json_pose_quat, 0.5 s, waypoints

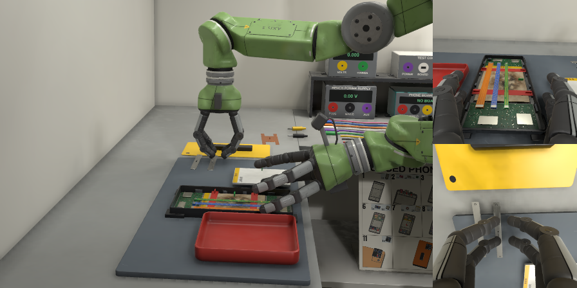R 525 -336 30, 0 0 -100, -100 1 0, 10, tips 18 -15 144, 18 11 144, -18 13 144, -18 -14 144. L 426 -42 49, 94 0 -34, 0 -100 0, 126, tips 18 74 147, 18 -74 147, -18 -74 147, -18 74 147. Base. Camera 428 1026 379, 7 -97 -24, -100 -8 1
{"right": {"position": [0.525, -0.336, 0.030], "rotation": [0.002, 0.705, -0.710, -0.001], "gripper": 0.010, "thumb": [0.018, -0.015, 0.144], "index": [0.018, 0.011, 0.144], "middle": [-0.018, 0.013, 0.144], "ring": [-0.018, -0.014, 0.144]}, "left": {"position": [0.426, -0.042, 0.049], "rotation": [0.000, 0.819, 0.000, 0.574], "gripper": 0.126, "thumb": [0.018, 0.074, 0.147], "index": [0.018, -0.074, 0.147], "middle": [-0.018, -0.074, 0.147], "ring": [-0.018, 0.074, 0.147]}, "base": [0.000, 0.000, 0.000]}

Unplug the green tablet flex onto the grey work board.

{"right": {"position": [0.524, -0.336, 0.034], "rotation": [0.003, 0.705, -0.709, -0.001], "gripper": 0.024, "thumb": [0.018, -0.020, 0.146], "index": [0.018, 0.020, 0.146], "middle": [-0.018, 0.020, 0.146], "ring": [-0.018, -0.020, 0.146]}, "left": {"position": [0.425, -0.042, 0.049], "rotation": [0.001, 0.818, 0.001, 0.575], "ring": [-0.018, 0.074, 0.146]}}
